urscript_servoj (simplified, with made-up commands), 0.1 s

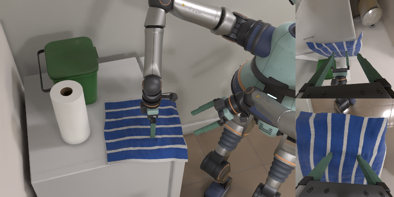R joints -53 134 19 106 -71 45 -99, 406 -328 17, 0 0 -100, 70 72 0, 80. L joints 93 -6 -114 117 24 -65 101, 328 -180 87, 52 -60 -61, 76 66 -1, 80. Torso joints 350. Camera 1081 198 1113, -53 -42 -74, -64 77 1
right: servoj([-0.9309, 2.3468, 0.3398, 1.8550, -1.2353, 0.7840, -1.7329])
right: rq_move(0)
left: servoj([1.6284, -0.1024, -1.9861, 2.0468, 0.4136, -1.1287, 1.7576])
left: rq_move(0)
set_torso([0.350])

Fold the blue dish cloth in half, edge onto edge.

right: servoj([-0.9129, 2.2891, 0.3189, 1.8720, -1.2635, 0.7966, -1.8694])
left: servoj([1.6296, -0.1028, -1.9851, 2.0448, 0.4164, -1.1276, 1.7561])
